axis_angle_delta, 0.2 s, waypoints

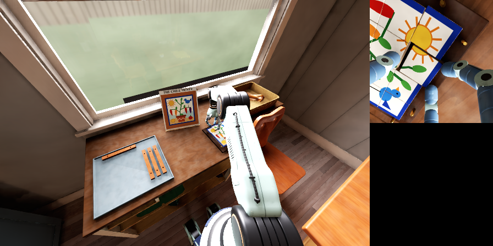R 504 -323 36, -22 -1 -97, 97 3 -22, 49, tips 0 -52 147, 20 12 146, -20 11 147. Base. Camera 45 172 717, 61 -33 -72, -48 -88 0

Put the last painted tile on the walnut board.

position: -0.6 0.0 0.0; thumb: 0.0 0.0 0.0; index: 0.0 0.0 0.0; middle: 0.0 0.0 0.0
base: 0.0 0.0 0.0
